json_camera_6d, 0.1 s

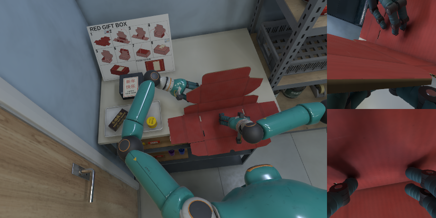R 309 36 975, -1 -21 98, -100 4 0, 60, tips 0 -39 146, 12 38 147, -12 38 146. L 165 -60 953, 91 27 32, -42 68 60, 0, tips 0 6 144, 12 -3 146, -12 -3 146. Base. Camera 929, -12 -47 -87
{"right": {"position": [0.309, 0.036, 0.975], "rotation": [0.036, 0.978, 0.207, -0.999, 0.036, 0.001], "gripper": 0.060, "thumb": [0.000, -0.039, 0.146], "index": [0.012, 0.038, 0.147], "middle": [-0.012, 0.038, 0.146]}, "left": {"position": [0.165, -0.060, 0.953], "rotation": [0.053, 0.681, -0.731, -0.418, 0.680, 0.603], "gripper": 0.000, "thumb": [0.000, 0.006, 0.144], "index": [0.012, -0.003, 0.146], "middle": [-0.012, -0.003, 0.146]}, "base": [0.000, 0.000, 0.000]}

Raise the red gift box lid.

{"right": {"position": [0.311, 0.041, 0.983], "rotation": [0.020, 0.981, 0.191, -1.000, 0.023, -0.013], "gripper": 0.063, "thumb": [0.000, -0.042, 0.146], "index": [0.012, 0.038, 0.147], "middle": [-0.012, 0.038, 0.146]}, "left": {"position": [0.168, -0.033, 0.945], "rotation": [0.054, 0.718, -0.694, -0.428, 0.645, 0.633], "gripper": 0.000, "thumb": [0.000, 0.005, 0.144], "index": [0.012, -0.002, 0.145], "middle": [-0.012, -0.002, 0.145]}, "base": [0.000, 0.000, 0.000]}
